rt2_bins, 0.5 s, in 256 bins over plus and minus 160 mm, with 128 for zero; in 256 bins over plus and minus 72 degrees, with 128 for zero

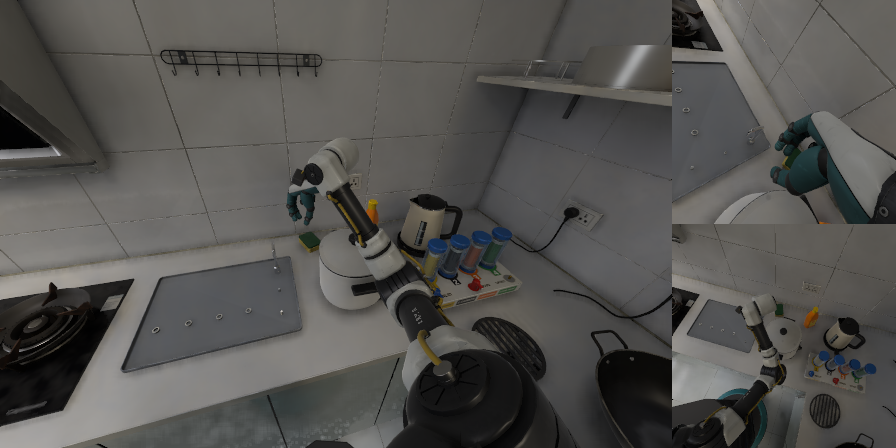R 520 -394 1093, 0 7 -100, 100 8 0, 22, tips 15 28 124, 24 65 125, 6 66 125, -10 40 66, -21 39 59. Base. Head -45 34. Camera 71 -68 1466, 57 -59 -58, -71 -71 2

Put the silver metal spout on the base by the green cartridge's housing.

0 171 146 86 125 127 177 197 128 128 128 128 128 128 128 128 128 128 128 128 128 128 128 128 128 128 128 128
